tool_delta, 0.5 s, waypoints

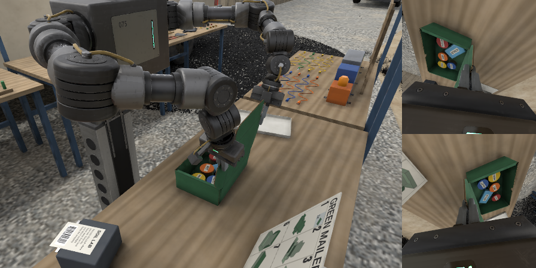R 73 482 584, 12 93 34, -80 -11 59, 2. L 227 483 848, -23 94 -27, 91 11 -40, 2. Base. Camera 1483, 1 54 84, 100 -2 0

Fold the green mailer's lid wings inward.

R497513501514500540498 L497487501486500459498 B500500500
